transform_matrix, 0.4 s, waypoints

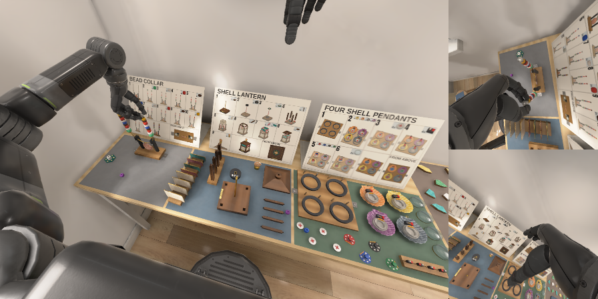R 438 -1 579, 0 0 -100, 100 0 0, 96, tips 15 -12 123, 21 106 124, 4 106 125, -13 107 122, -28 104 102. L 494 472 257, 23 -45 -86, 40 -77 50, 9, tips 15 -35 124, 23 -58 125, 6 -60 125, -10 -40 64, -21 -39 58. Base. Head 15 49. Camera 72 22 656, 63 17 -76, 25 -97 0
right matrix: -0.001 1.000 -0.003 0.438 1.000 0.001 -0.003 -0.001 -0.003 -0.003 -1.000 0.579; gripper: 0.096; thumb: 0.015 -0.012 0.123; index: 0.021 0.106 0.124; middle: 0.004 0.106 0.125; ring: -0.013 0.107 0.122; little: -0.028 0.104 0.102
left matrix: 0.889 0.397 0.227 0.494 0.457 -0.768 -0.449 0.472 -0.005 0.503 -0.864 0.257; gripper: 0.009; thumb: 0.015 -0.035 0.124; index: 0.023 -0.058 0.125; middle: 0.006 -0.060 0.125; ring: -0.010 -0.040 0.064; little: -0.021 -0.039 0.058
base: 0.000 0.000 0.000
head: 0.258 0.856

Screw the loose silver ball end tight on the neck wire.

right matrix: 0.000 1.000 -0.001 0.437 1.000 0.000 0.000 -0.001 0.000 -0.001 -1.000 0.579
left matrix: 0.906 -0.364 -0.217 0.495 -0.424 -0.782 -0.457 0.472 -0.003 0.506 -0.863 0.257; gripper: 0.000; thumb: 0.015 -0.043 0.121; index: 0.023 -0.054 0.124; middle: 0.007 -0.056 0.125; ring: -0.010 -0.040 0.060; little: -0.020 -0.040 0.055
head: 0.257 0.855
